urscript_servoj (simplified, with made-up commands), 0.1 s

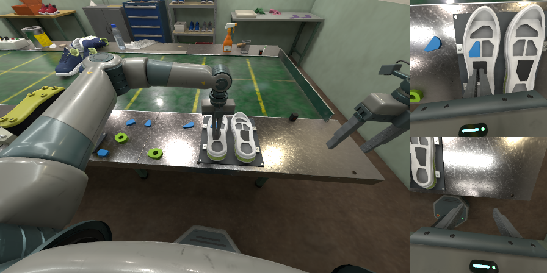R joints -44 110 58 125 -72 91 -129, 443 -394 206, 0 0 -100, 0 -100 0, 88. L joints 93 19 -96 99 -88 84 -89, 579 20 64, 0 0 -100, 18 -98 0, 7. Torso joints 711. Base. Head 8 49. Camera 134 8 546, 64 9 -76, 14 -99 0
right: servoj([-0.7762, 1.9133, 1.0129, 2.1903, -1.2582, 1.5935, -2.2478])
right: rq_move(80)
left: servoj([1.6203, 0.3297, -1.6771, 1.7356, -1.5400, 1.4732, -1.5547])
left: rq_move(241)
set_torso([0.711])
set_base([0.000, 0.000, 0.0000])
set_head([0.1397, 0.8630])

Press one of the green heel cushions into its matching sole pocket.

right: servoj([-0.7770, 1.9115, 1.0120, 2.1954, -1.2608, 1.5917, -2.2444])
left: servoj([1.6630, 0.4391, -1.6724, 1.8640, -1.5075, 1.4829, -1.3222])
left: rq_move(169)
set_torso([0.713])
set_base([0.000, 0.000, -0.0002])
set_head([0.1382, 0.8620])
